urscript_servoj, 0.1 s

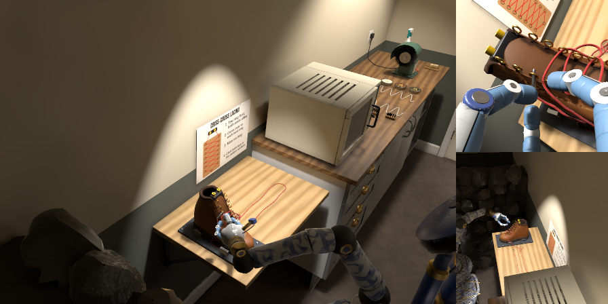R joints -30 26 7 82 -86 82 -82, 637 102 991, 66 -73 -16, -23 1 -97, 20, tips 0 -3 139, 22 13 146, -23 13 146. Torso joints 254. Base. Camera 121 1125 2038, 38 -75 -54, -87 -48 5
servoj([-0.5230, 0.4620, 0.1211, 1.4358, -1.5009, 1.4389, -1.4276])
rq_move(218)
set_thumb([0.000, -0.003, 0.139])
set_index([0.022, 0.013, 0.146])
set_middle([-0.023, 0.013, 0.146])
set_torso([0.254])
set_base([0.000, 0.000, 0.0000])

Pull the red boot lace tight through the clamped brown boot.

rq_move(205)
set_thumb([0.000, -0.011, 0.140])
set_index([0.024, 0.014, 0.147])
set_middle([-0.026, 0.015, 0.147])
set_base([0.000, 0.000, 0.0002])
